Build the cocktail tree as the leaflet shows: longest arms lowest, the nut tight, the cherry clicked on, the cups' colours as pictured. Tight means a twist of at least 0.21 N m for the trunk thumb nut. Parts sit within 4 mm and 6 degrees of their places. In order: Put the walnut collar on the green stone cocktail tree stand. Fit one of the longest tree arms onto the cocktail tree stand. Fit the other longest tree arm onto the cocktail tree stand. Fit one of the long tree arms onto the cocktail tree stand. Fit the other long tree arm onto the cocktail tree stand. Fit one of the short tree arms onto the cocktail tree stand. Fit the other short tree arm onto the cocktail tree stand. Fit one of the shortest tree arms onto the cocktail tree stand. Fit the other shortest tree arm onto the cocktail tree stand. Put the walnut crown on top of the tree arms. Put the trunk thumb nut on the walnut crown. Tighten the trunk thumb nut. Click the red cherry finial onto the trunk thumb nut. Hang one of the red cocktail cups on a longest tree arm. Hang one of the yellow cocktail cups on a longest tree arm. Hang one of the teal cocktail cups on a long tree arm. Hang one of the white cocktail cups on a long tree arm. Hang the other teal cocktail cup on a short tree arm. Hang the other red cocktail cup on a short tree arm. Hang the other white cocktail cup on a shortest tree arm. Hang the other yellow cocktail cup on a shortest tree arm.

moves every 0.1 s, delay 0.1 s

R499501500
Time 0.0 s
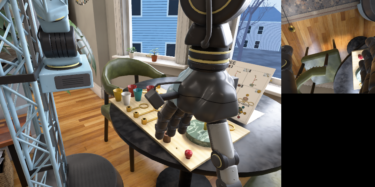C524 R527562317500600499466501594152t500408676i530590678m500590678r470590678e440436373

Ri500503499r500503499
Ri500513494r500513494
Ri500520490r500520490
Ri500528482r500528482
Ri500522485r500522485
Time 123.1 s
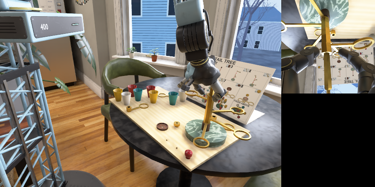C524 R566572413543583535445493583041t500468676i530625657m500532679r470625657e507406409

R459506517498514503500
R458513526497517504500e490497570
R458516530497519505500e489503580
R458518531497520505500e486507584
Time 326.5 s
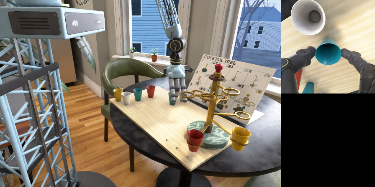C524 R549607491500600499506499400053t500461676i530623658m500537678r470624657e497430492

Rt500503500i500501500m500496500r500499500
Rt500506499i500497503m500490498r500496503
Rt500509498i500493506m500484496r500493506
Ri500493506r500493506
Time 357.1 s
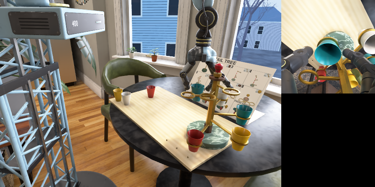C524 R565574437500600497599499486067t500454676i530625657m500544678r470625657e515397440

R498497498
R498492499
R497483501
R494478506
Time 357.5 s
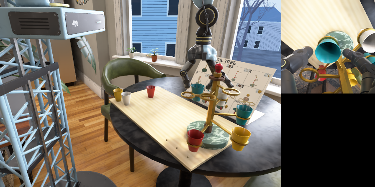C524 R565570437500600497599499486067t500454676i530625657m500544678r470625657e512394440

R488482517500499500500
R482490529500498500500
R478502539501497501500
R475512543501497501500
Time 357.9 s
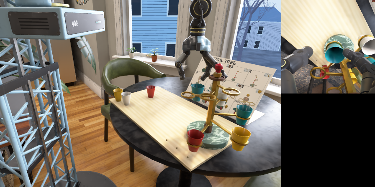C524 R560564446501600497599499488067t500454676i530625657m500544678r470625657e505389445

R474519544501498500500
R474520545501498500500
R473520545501498500500
R473520543501498500500e489531556
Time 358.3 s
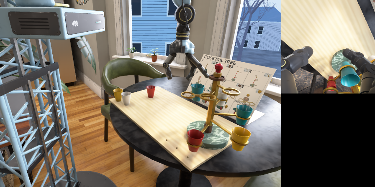C524 R547573468500600498600500491067t500454676i530625657m500544678r470625657e500394460

R473520543501498500500
R473520544501498500500
R473521544502498500500
R474521544502497499500
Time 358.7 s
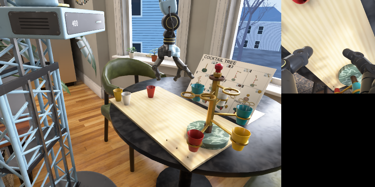C524 R536580485500600498600500494067t500454676i530625657m500544678r470625657e496398471

R474521544
R474520544501498500500
R475519542501498500500
R478518537501498500500
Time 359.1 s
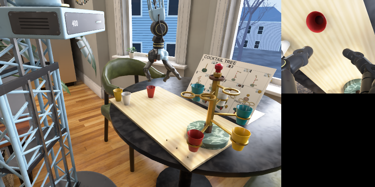C524 R525588504500600499600500498067t500454676i530625657m500544678r470625657e489405484

R483513527
R488509516
R495504507
R498502501
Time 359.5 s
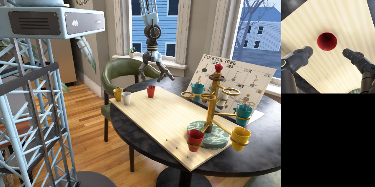C524 R518593515500600499600500499067t500454676i530625657m500544678r470625657e482411493

R499501499501500500500
hold
R498502498
R498506498501500500500
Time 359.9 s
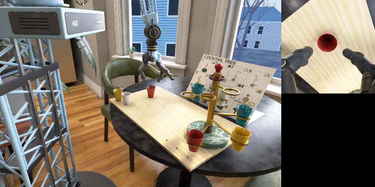C524 R518593515500600500600500499067t500454676i530625657m500544678r470625657e482411493

R498512499
R498519500
R497524500
R498524500
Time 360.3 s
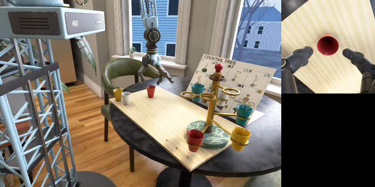C524 R517600516500600500600500499067t500454676i530625657m500544678r470625657e486417494

R499521499
R498515498
R498509498
R499505498
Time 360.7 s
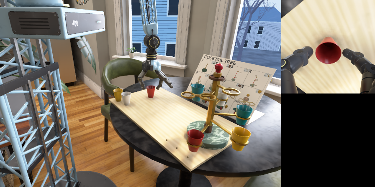C524 R517606516500600500600500499067t500454676i530625657m500544678r470625657e488422495

hold
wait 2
Rt500504500m500497500
Rt500507500m500493500
Rt500510500m500490500
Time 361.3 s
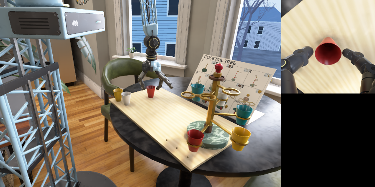C524 R517607516500600500600500499062t500456676i530625657m500541678r470625657e489423495

Rt500502500m500497500
Rt500506499i500496503m500492499r500496503
Rt500502500i500500499m500499500r500499500
Rt500501500i500501499r500501499
Rt500504499i500501500m500494499r500501500
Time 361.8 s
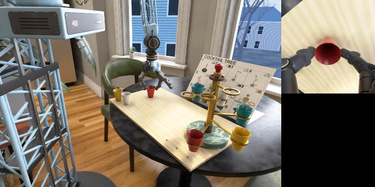C524 R517607516500600500600500499052t500461676i530622658m500536678r470622658e489423495

Rt500508498i500496503m500488497r500496503
Rt500510498i500493506m500485496r500493506
Ri500492506r500492506
Rt500510498i500492506m500485497r500492506
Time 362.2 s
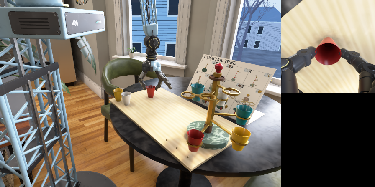C524 R517607516500600500600500499049t500462675i530619661m500534678r470619661e489423495

Ri500492506r500492506
Ri500492505r500492505
R499499498i500492505r500492505
R499496498i500492505r500492505
